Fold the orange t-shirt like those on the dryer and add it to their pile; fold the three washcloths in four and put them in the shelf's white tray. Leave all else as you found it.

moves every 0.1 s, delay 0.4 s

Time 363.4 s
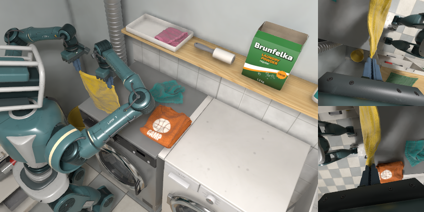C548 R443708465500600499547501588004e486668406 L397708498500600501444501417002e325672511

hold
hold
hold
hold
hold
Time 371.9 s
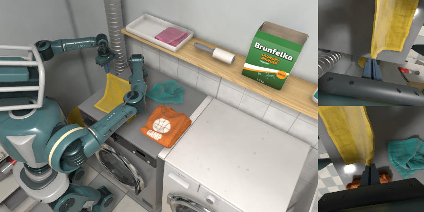C548 R473751501500600500556500583004e476692426 L423746538500600500441500419002e352690513

R497515494500496500500 L491513486501505498500
R497514492500497500500 L491515486502505496500
R496513491499497500500 L492516487503505495500
R495513490500496500500 L493516487503504496500
R494513490500496500500 L493516487503504496500
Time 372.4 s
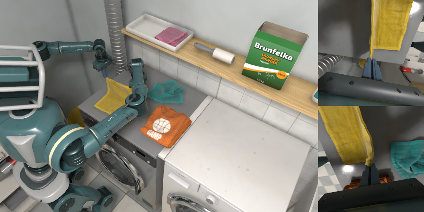C548 R472757500500600500551500586004e478694425 L419751532501600501436502423002e347692514

R494512489500497500500 L493516487503505496500
R494512490500497500500 L493515487503505495500
R494512489500496501500 L493515486503505496500
R494512488499495501500 L492515486504505496500
R494511488500495500500 L493514486504505496500
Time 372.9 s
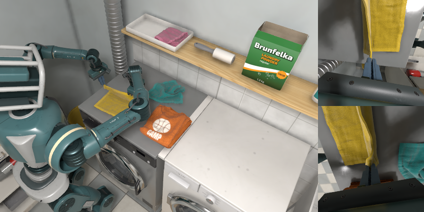C548 R469764494500600500545500589004e482697422 L415760525509599506430511429002e337696515

R493511488500496500500 L493514486504505496500
R493511487500496500500 L493515486504506496500
R493511487500495500500 L492514486504506496500e487502499
R494509488500495500500 L492513485504505496500e488502499
R494509488499496500500 L493511485505505496500
